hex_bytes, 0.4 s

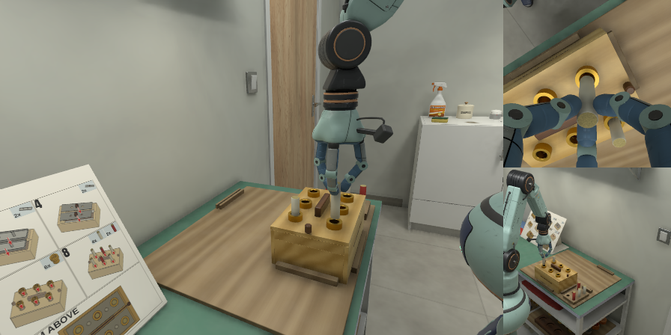R 156 204 506, 0 100 0, -100 0 -3, 13, tips 0 -14 146, 13 7 146, -13 7 146. Base. Camera 399, -2 30 95, 100 5 0

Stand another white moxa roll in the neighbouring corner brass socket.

7FE8009017DC7E1801FF3800800800800800800800800800800800800
